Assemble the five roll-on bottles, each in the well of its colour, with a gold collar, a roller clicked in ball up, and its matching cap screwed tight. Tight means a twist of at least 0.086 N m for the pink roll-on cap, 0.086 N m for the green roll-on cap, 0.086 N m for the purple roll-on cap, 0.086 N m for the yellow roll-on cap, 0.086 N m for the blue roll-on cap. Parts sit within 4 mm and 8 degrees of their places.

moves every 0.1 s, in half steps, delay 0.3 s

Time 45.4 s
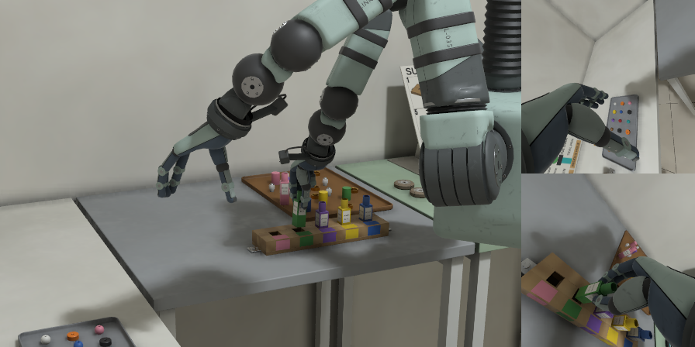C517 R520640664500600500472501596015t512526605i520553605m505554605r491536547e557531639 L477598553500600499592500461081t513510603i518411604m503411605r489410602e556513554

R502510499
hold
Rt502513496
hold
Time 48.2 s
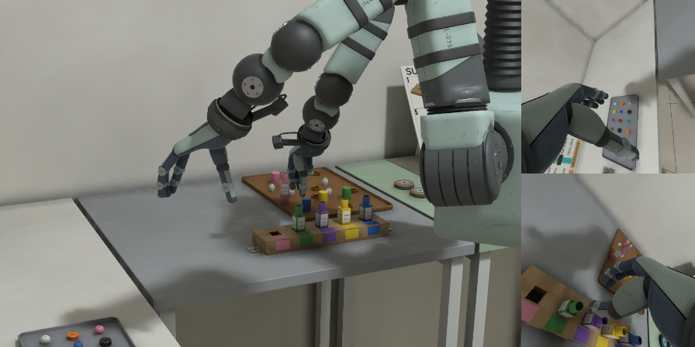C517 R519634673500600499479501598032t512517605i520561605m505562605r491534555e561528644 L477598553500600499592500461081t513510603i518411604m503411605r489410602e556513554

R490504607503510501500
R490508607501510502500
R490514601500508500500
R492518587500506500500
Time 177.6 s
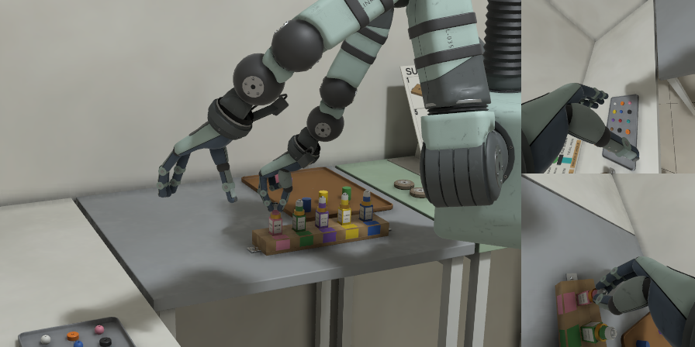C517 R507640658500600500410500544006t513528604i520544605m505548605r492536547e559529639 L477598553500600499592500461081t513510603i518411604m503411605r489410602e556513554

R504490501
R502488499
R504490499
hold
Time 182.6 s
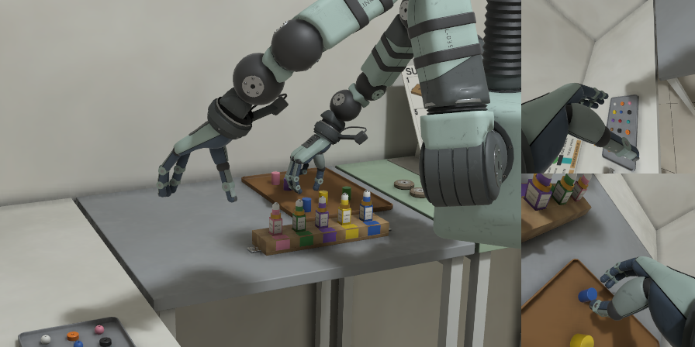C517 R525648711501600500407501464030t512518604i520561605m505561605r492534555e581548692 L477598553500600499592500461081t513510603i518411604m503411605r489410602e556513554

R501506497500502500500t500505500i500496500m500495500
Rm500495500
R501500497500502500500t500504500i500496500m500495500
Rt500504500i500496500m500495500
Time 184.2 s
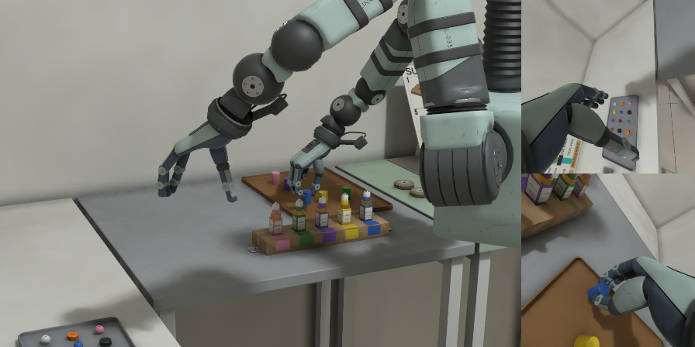C517 R525649711501600500407501464014t513526604i520554605m505551605r492534553e580549692 L477598553500600499592500461081t513510603i518411604m503411605r489410602e556513554

hold
Rr500500498
R501494497
R502482495
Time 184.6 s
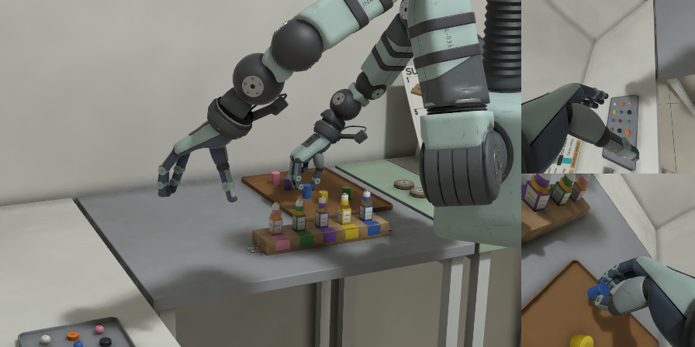C517 R525647711501600500407501464013t513526604i521553605m505551605r492534550e581547692 L477598553500600499592500461081t513510603i518411604m503411605r489410602e556513554

R508468491500496500500r500501498
R520454478500484500500
R534446463500472500500
R543448452500466500500
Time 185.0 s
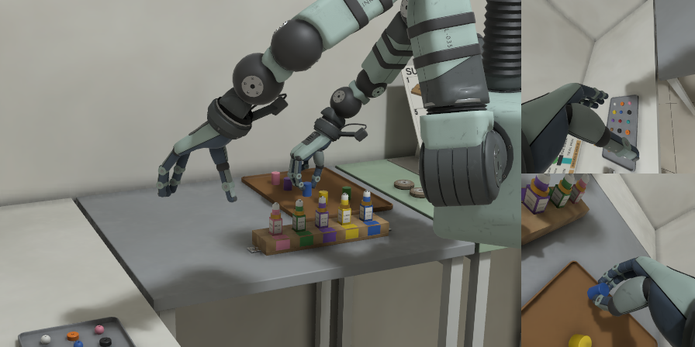C517 R525645711501600500407501464013t513526604i521553605m505551605r492534549e581546691 L477598553500600499592500461081t513510603i518411604m503411605r489410602e556513554

R548458448500462500500r499501500
R550468447500460500500
R550476447499460498500
R550480447499462498500
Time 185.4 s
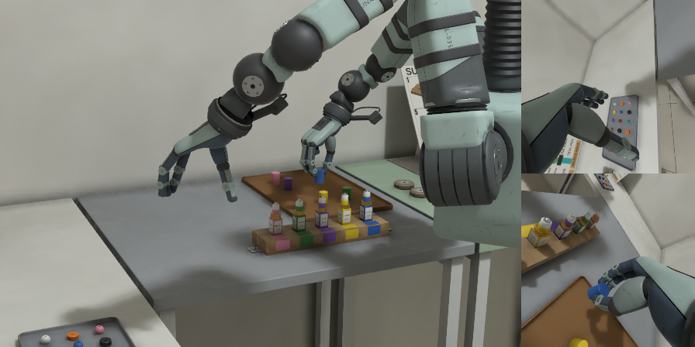C517 R532634703500600500416500446013t513526604i521553605m505551605r492535547e585538687 L477598553500600499592500461081t513510603i518411604m503411605r489410602e556513554

R547484446500462500500
R549488445500460500500
R548492448499462498500
R543496454499466498500
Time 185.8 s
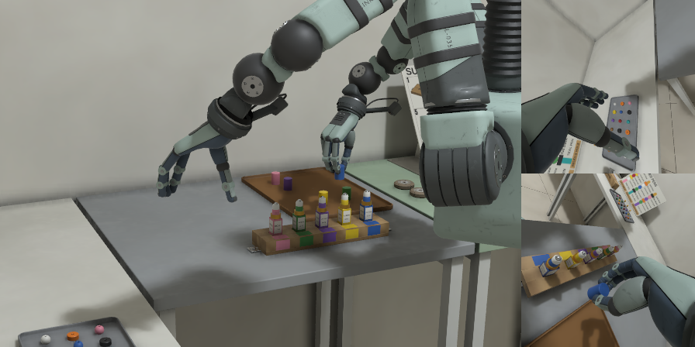C517 R543630692500600501434501425013t513526604i521553605m505551605r491536547e587531681 L477598553500600499592500461081t513510603i518411604m503411605r489410602e556513554

R538502462500470500500
R526506472500478500500
R515508482500488500500
R508506491
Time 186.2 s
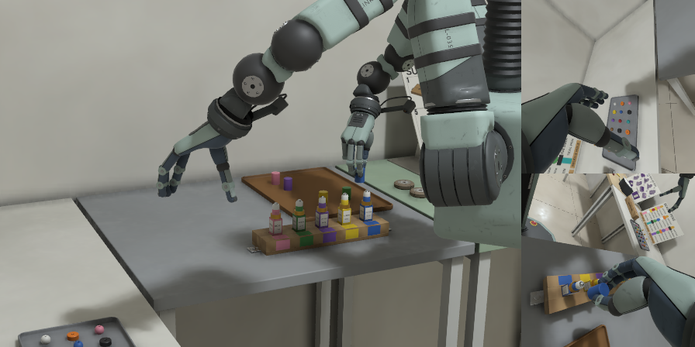C517 R552629682500600501456501410013t513526604i521553605m505551605r491536547e585527675 L477598553500600499592500461081t513510603i518411604m503411605r489410602e556513554

hold
R502498499499500498500
R502498499
R501498497500500500500
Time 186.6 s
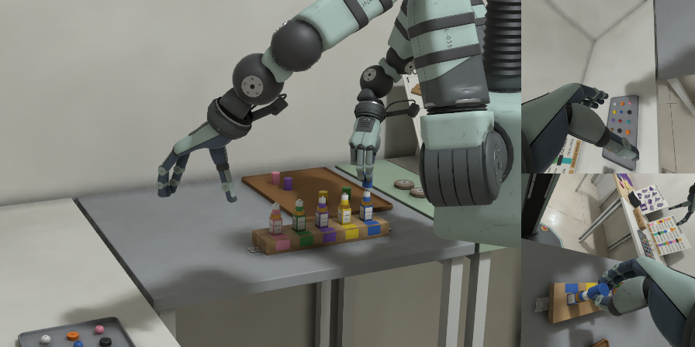C517 R554630679500600501464501407013t513526604i521553605m505551605r491536547e583526673 L477598553500600499592500461081t513510603i518411604m503411605r489410602e556513554

R501500497
R499504498
R499510496
R499512496
R499514498
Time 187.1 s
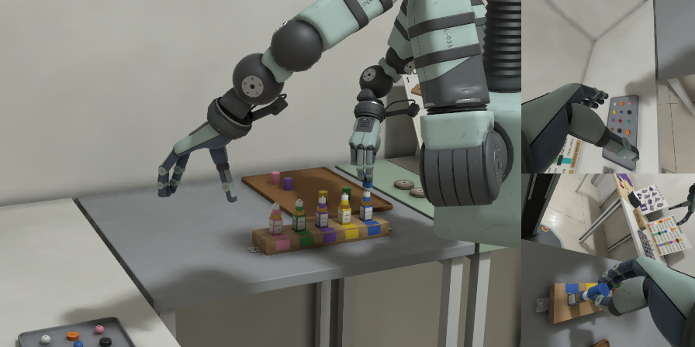C517 R554630679500600500464501407013t513526604i521553605m505551605r491536547e583527673 L477598553500600499592500461081t513510603i518411604m503411605r489410602e556513554

R502516499
R502516499
R502516499
R502514499
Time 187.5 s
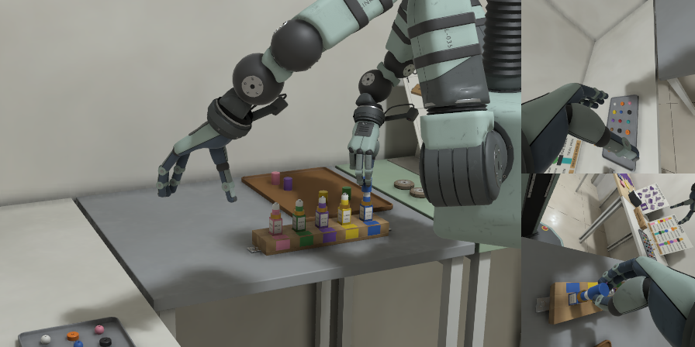C517 R554633679501600500464501407013t513526604i521553605m505551605r491536547e582528674 L477598553500600499592500461081t513510603i518411604m503411605r489410602e556513554

R501510497
R499508498500504500500
R501504497500520500500
R502504499500542500500
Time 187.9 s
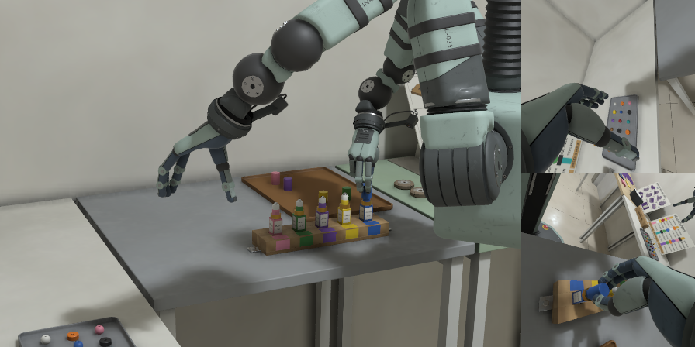C517 R554636679501600500464501407013t513526604i521553605m505551605r491536547e580530676 L477598553500600499592500461081t513510603i518411604m503411605r489410602e556513554

R502504499500566500500
R502502499500580500500
R504502499500574500500
R504502499500558500500
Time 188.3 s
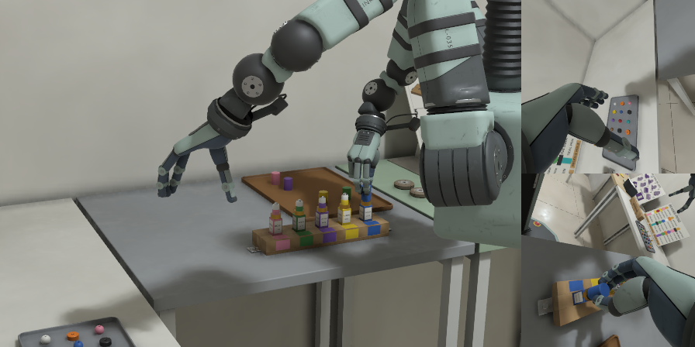C517 R554637679500600500451500413013t512526604i521553605m505551605r491536547e582530677 L477598553500600499592500461081t513510603i518411604m503411605r489410602e556513554

R502502499500532500500
hold
hold
R502502499502502499500
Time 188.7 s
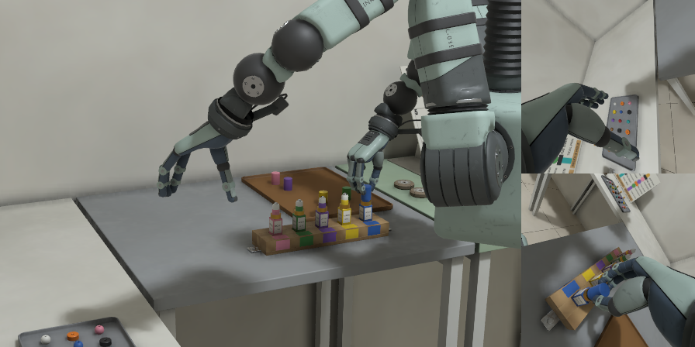C517 R554637679501600500415500447013t512526604i521552605m505551605r491536547e589527676 L477598553500600499592500461081t513510603i518411604m503411605r489410602e556513554

Ri498491497m500492497
hold
Rt501512497i498493498m500494498
R502502499500502500500t500504499i499498499m500498499
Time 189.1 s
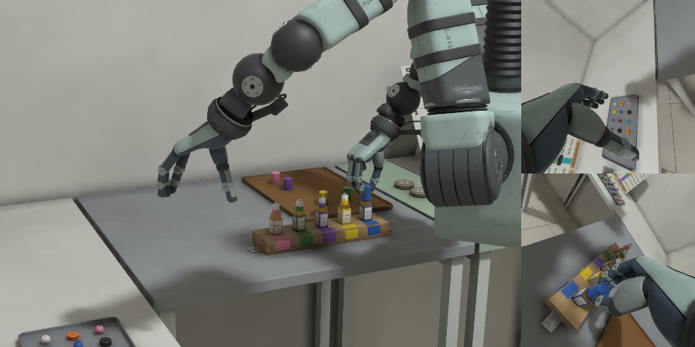C517 R554637679501600500413501451013t512526604i521552605m505551605r491536547e589526676 L477598553500600499592500461081t513510603i518411604m503411605r489410602e556513554

Rt500499500i500501500m499500500
R501502497500502500500m500501500
R501502497i501501500m500501500
Rt500500499i500501500m500502500
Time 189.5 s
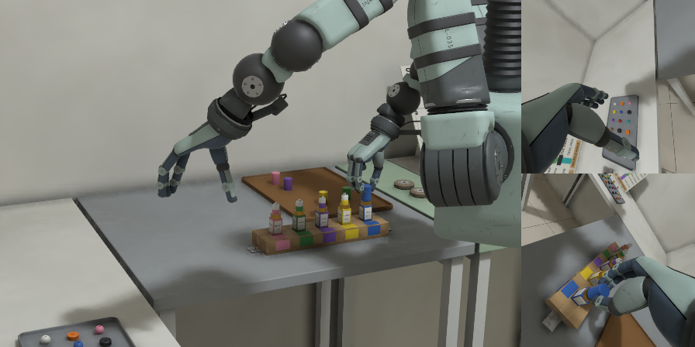C517 R554637679501600501412501452014t512525604i520552605m506551605r491536547e589526676 L477598553500600499592500461081t513510603i518411604m503411605r489410602e556513554

R501498497t500498500i500503500m500504500
R501486497t501495500i500506500m500507500r500499502
R502476499t501495500r500499504
R499472504t501497500i500503500r501499504
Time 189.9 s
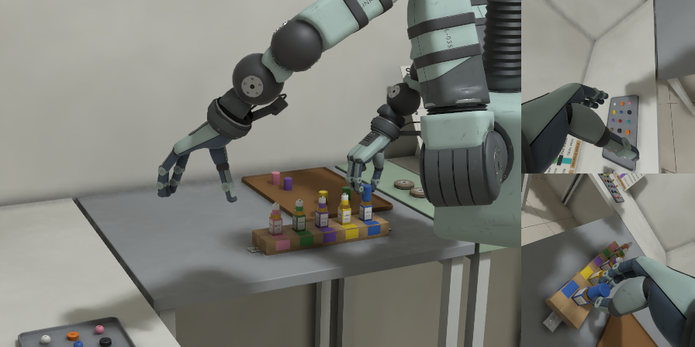C517 R554637679501600501412501453017t512524604i521554605m505553605r491536547e589526676 L477598553500600499592500461081t513510603i518411604m503411605r489410602e556513554

R494474515r501499505e500490487
R484482539t500498501i499501501m500502500r500499504e493504504
R474490566500498500500r500499504e492518526
R465500584r500500502
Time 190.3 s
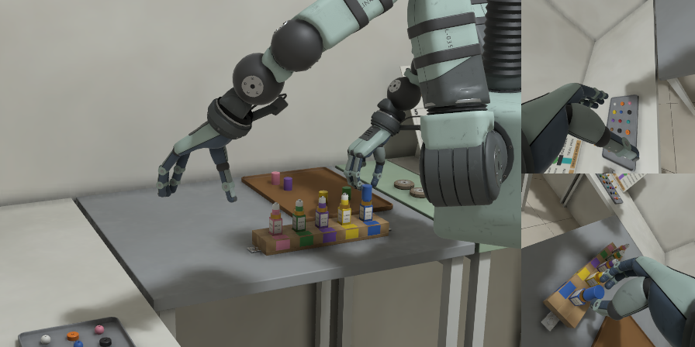C517 R554634679501600501412501453028t513519604i521560605m505559605r491535551e591524673 L477598553500600499592500461081t513510603i518411604m503411605r489410602e556513554

R462506593500498500500
R461512596500496500500
R460518594
R461526591501498502500
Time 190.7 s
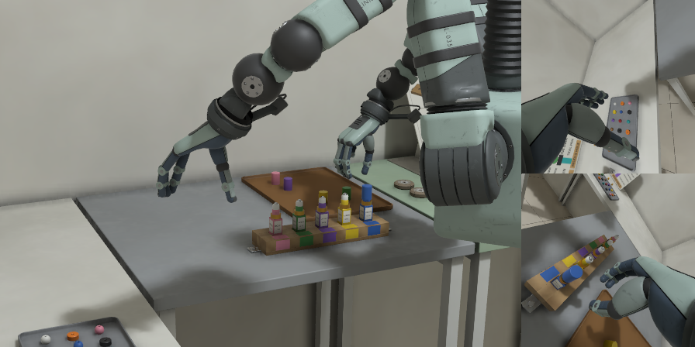C517 R549631692501600500412501452031t512517605i520561606m506561605r492534555e589527677 L477598553500600499592500461081t513510603i518411604m503411605r489410602e555513554

R465534584501498502500
R473540568
R480542547503498501500
R489532525
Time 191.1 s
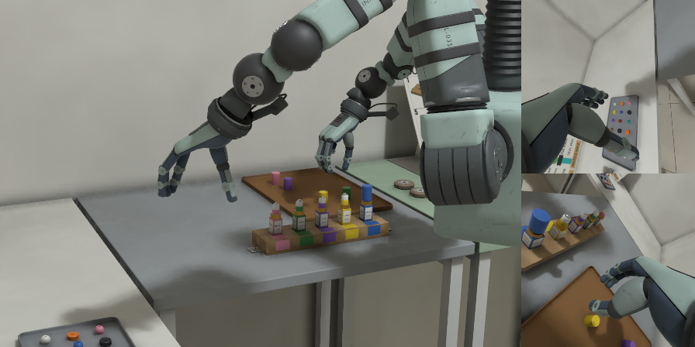C517 R540636712501600500413501450031t512517605i520561606m506561605r492534555e588539689 L477598553500600499592500461081t513510603i518411604m503411605r489410602e556513554

R496522508
R500510500
hold
hold
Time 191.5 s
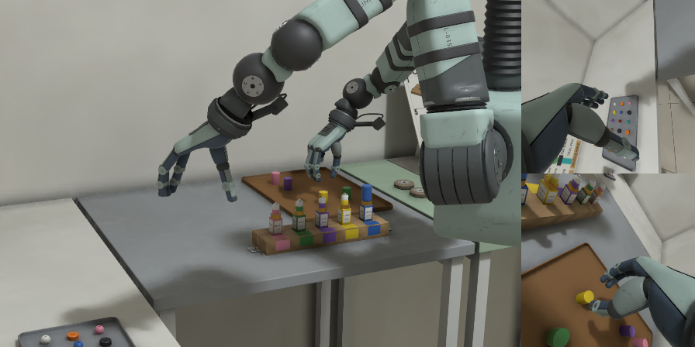C517 R536644724501600500414501449031t512517605i520561606m506561605r492534555e586552697 L477598554500600499592500461081t513510603i518411604m503411605r489410602e556513554

hold
R499508496
R499520496500498500500
R501532497
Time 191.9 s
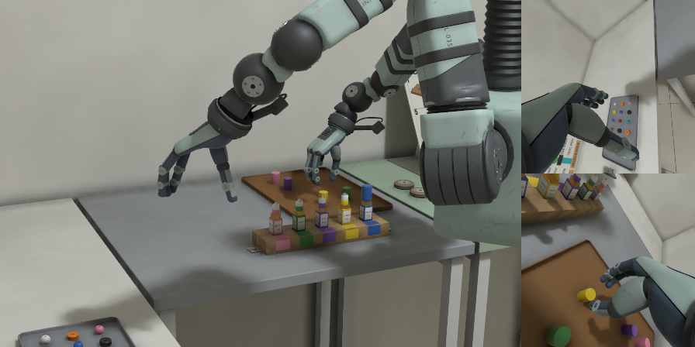C517 R536646724501600500414501449031t512517605i520561606m506561605r492534555e586554698 L477598553500600499592500461081t513510603i518411604m503411605r489410602e556513554

R501534497500498500500
R501526497
R501516497t500503500i500497500m500498500
R501506496500502500500t500507500i500493500m500495500
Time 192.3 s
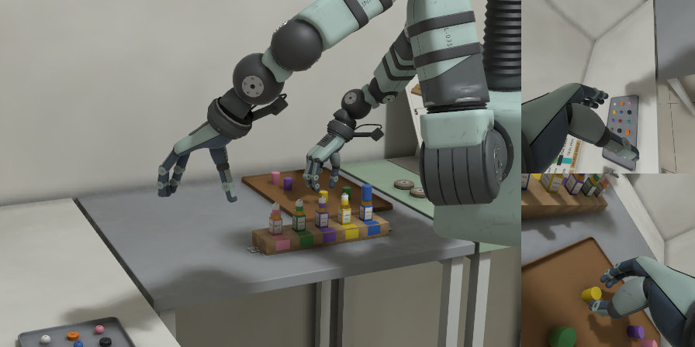C517 R535651724501600500415501448031t512517605i520561606m506561605r492534555e585557699 L477598553500600499592500461081t513510603i518411604m503411605r489410602e556513554

hold
R501498497500502500500t500506500i500493500m500495500
Rt500505500i500493500m500495500
Rt500506500i500493500m500495500
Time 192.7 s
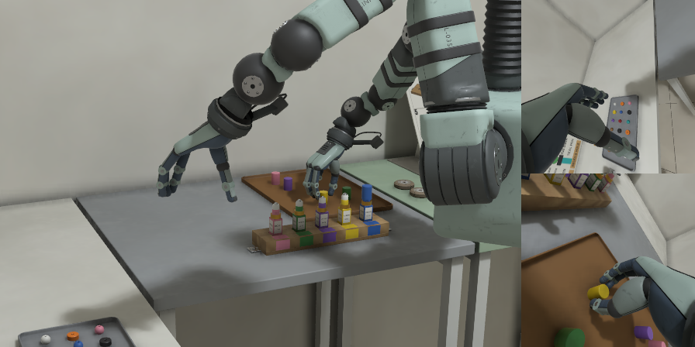C517 R535654724501600500414501448024t512521605i520557606m505558605r492534555e584560700 L477598553500600499592500461081t513510603i518411604m503411605r489410602e556513554

Rt500501499i500499499m500495500
R501496497t501505498i499495498m500498499
R501494497t501512496i499493497m500496498r500500499
R501486497t502519494i498490497m499494497r500500497
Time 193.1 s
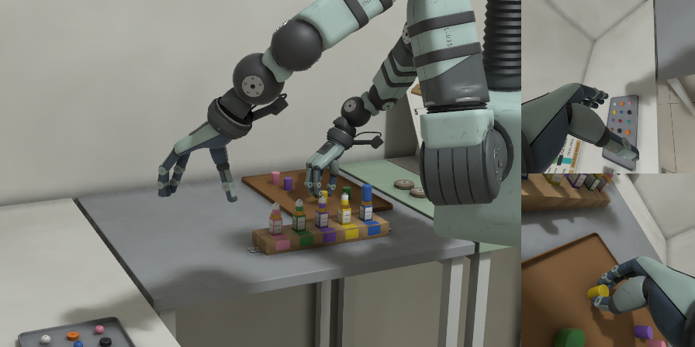C517 R535654724501600500414501449016t512524606i520552607m506553606r492534555e584560700 L477598553500600499592500461081t513510603i518411604m503411605r489410602e556513554

R501480497t502516496i499492498m499495498
R501470497t502514496
R501464497i498491497r500500498
R501470497r500500498
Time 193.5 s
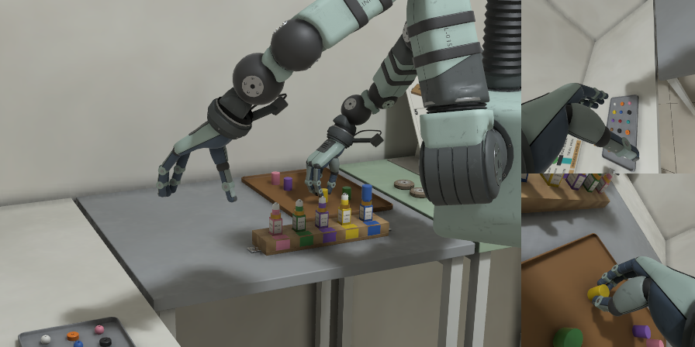C517 R535653724501600500414501449014t512525604i520551606m505553605r492534554e584559699 L477598553500600499592500461081t513510603i518411604m503411605r489410602e556513554

R501480496
R501490497r500500498
hold
hold
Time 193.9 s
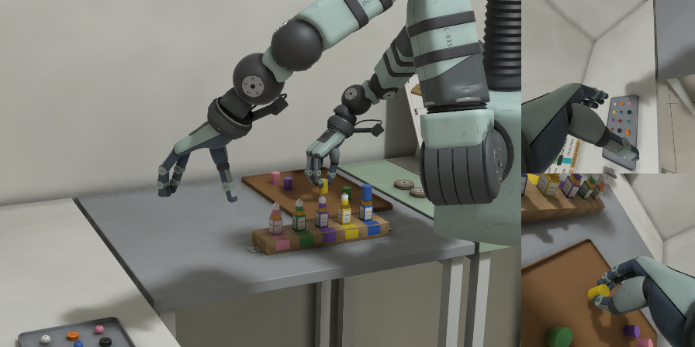C517 R535647724501600500414501449014t512526605i520551606m505553605r492534551e586555698 L477598553500600499592500461081t513510603i518411604m503411605r489410602e556513554

Rr500501498
R501496496
R502484493
R504470488500498500500
R507452466500490500500r500501499
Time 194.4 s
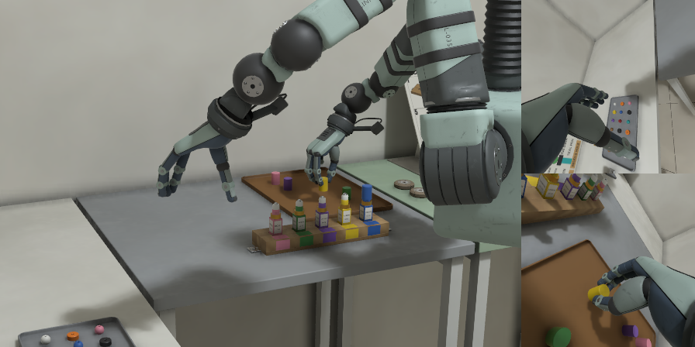C517 R535646724501600500414501449014t512526605i520551606m505553605r492534549e586554698 L477598553500600499592500461081t513510603i518411604m503411605r489410602e556513554

R511440439500484500500
R513442415503478501500t502514496i499490497
R515452402500474500500
R516464393500470500500t502516495i498489496m500494497
